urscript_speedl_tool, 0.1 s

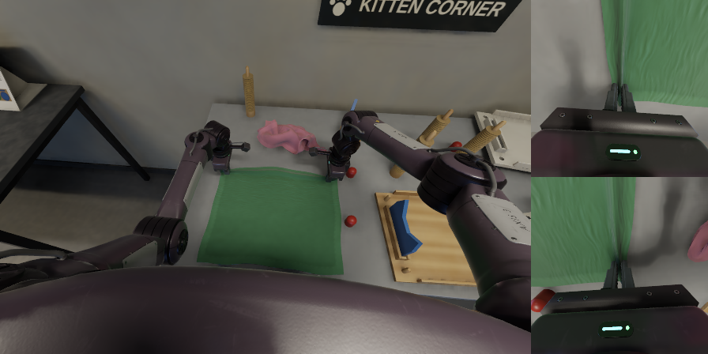R 244 713 432, 0 100 0, 9 0 100, 6. L -152 713 468, 0 100 0, -9 0 -100, 6. Base. Camera 729, 0 85 52, 100 0 0

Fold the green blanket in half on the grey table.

speedl(in_tool([-0.009, 0.000, -0.009, 0.00, 0.00, 0.00]), a=5) # right
rq_move(239) # right
speedl(in_tool([0.000, 0.002, -0.019, 0.00, 0.00, 0.00]), a=5) # left
rq_move(238) # left
set_base([0.000, 0.000, 0.00])
